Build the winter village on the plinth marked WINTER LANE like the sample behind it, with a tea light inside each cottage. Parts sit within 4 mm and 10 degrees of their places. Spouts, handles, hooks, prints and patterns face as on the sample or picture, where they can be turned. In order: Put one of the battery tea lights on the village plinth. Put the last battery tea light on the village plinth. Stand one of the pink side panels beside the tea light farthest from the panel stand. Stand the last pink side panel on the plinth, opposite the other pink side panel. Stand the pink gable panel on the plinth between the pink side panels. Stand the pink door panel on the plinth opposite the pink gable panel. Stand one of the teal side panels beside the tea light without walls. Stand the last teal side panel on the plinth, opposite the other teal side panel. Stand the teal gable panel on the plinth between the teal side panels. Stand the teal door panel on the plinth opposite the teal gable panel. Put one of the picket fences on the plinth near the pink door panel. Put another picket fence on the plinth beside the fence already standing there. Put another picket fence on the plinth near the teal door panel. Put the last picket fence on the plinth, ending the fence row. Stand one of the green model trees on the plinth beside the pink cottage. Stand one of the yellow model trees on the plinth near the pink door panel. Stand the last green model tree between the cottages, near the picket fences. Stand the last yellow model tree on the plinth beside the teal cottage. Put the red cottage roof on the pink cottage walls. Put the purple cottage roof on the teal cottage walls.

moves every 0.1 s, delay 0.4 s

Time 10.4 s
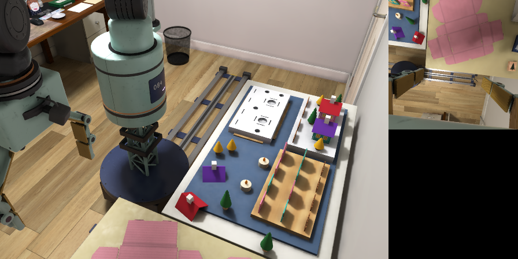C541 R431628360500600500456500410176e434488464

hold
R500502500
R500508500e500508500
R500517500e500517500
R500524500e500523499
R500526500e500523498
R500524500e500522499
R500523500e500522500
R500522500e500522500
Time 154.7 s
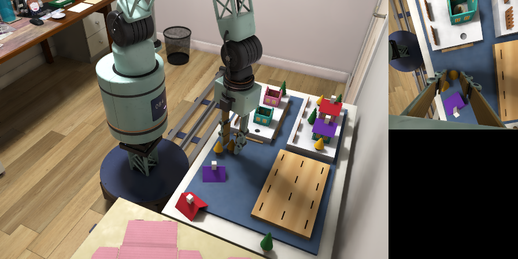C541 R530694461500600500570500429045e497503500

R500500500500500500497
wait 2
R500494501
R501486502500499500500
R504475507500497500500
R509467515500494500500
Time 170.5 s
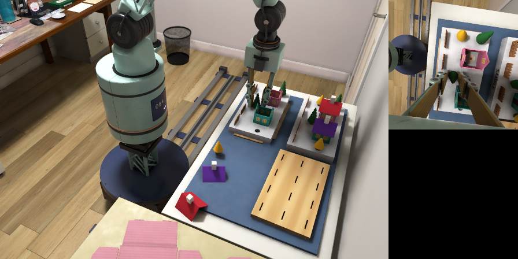C541 R559691515499600500590501457041e514499534

hold
R500494500
R500487500
R500477500
R500471499500500500504
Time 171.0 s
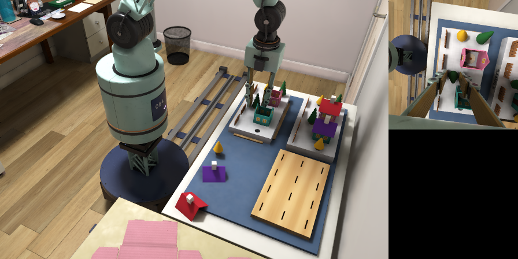C541 R559691515499600500590501457042e514499534

R496466494
R491465488
R484470478
R477476469
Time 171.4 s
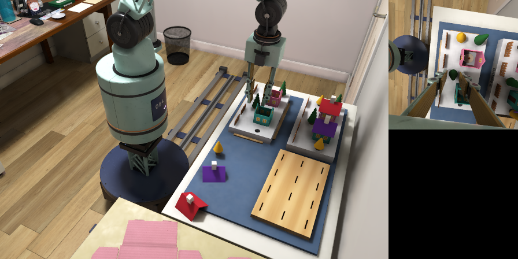C541 R559684515500600500590500457042e510496536

R470487458
R464494451
R460502446
R459505444
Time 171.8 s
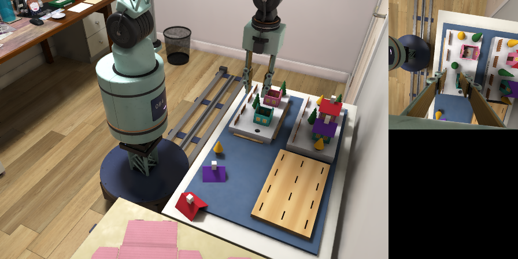C541 R554671508500600500590500457045e496489539

R459510443
R460515446
R464518452
R469519458
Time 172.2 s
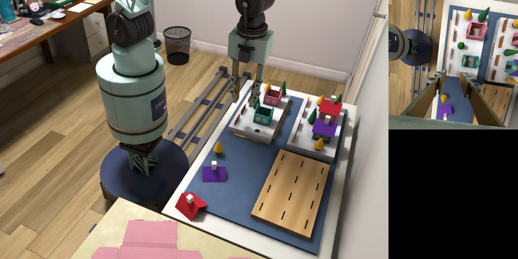C541 R540668488501600502590500457045e487488531

R477518468
R483517478
R491513489497500501500
R496509495
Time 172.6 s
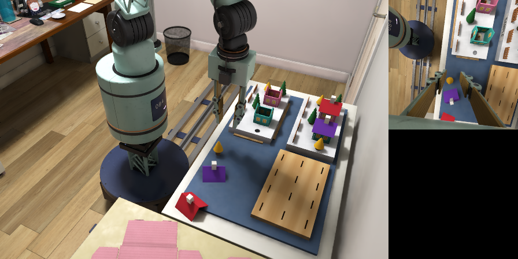C541 R525674467501600503590500457045e482491516

R499505500
hold
hold
hold
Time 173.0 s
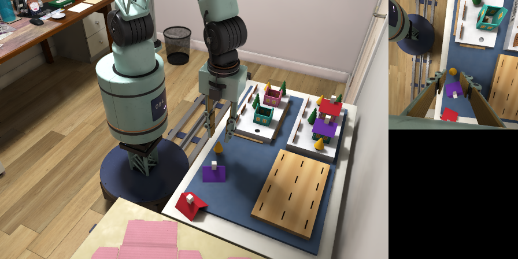C541 R519680459501600502590500457045e482494507

R500504500
R499509500
R499516499
R500520499
